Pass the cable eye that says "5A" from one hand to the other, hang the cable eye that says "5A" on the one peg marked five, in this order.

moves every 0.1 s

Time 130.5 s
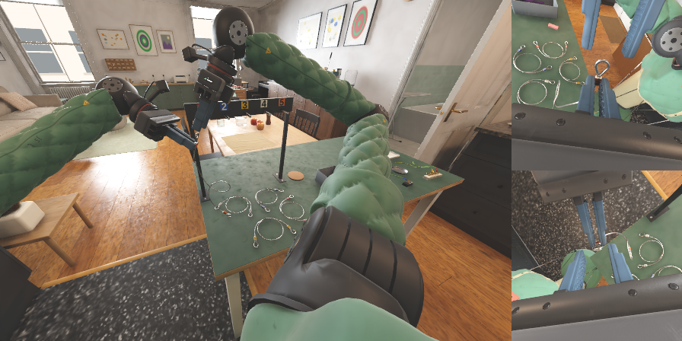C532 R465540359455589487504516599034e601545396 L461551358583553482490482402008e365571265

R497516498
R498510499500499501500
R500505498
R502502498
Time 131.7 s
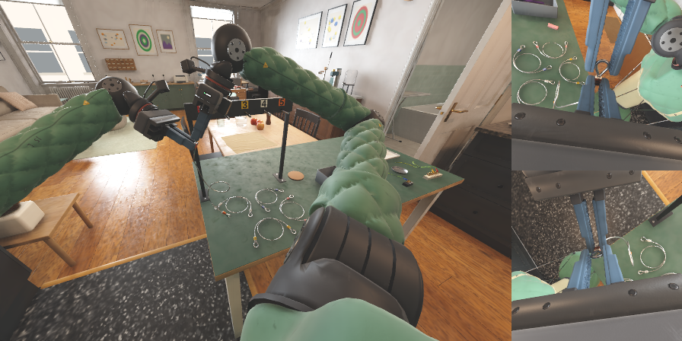C532 R463545359454588487503516599019e601549396 L461551358583553482490482402008e365571265

hold
hold
L502500500500500500528
hold
hold
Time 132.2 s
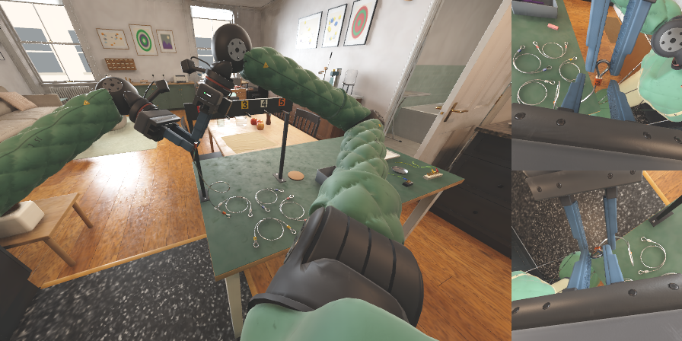C532 R463545358454588487502516599019e601549396 L461551358583553482490482402036e365571265

hold
L498498501
L491494502499499500500
R505500502500501500500 L482489500
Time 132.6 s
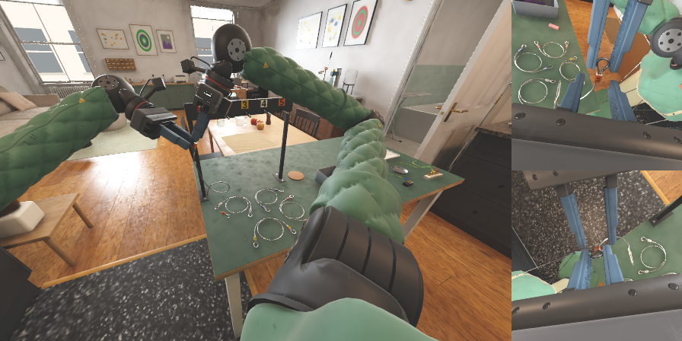C532 R463545358454588487503516599019e601549396 L458549358583553482491482402036e365570265

R508500505500503500500 L473485495
R514500509500506500500 L468485486
R522500514500509500500 L467489474
R530500520500512500500e492545503 L468493465e478511467
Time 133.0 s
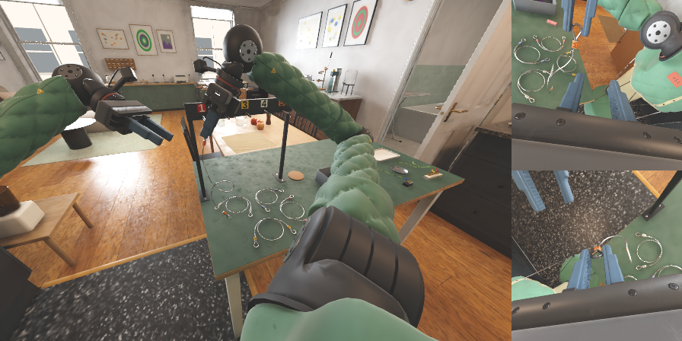C532 R469545363452587492513516598019e598563398 L444543350583553483491482402036e359567257

R536500525499515499500e492548500 L469495461e478514465
R540500528499517498500 L470496461e480514465
R541500529500518498500 L471496463
R539500527501517498500 L477497470
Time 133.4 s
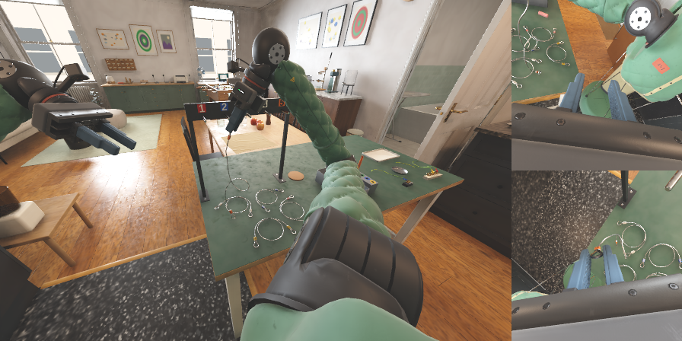C532 R485545375452588503537517591019e593590398 L431542334583553483491482402036e349571242

R532500522500513498500 L486498482
R527500520500511499500e507506495 L493499491
R525501520500510499500e521494491 L496500495
R525500519500510499500e528488489 L498500496
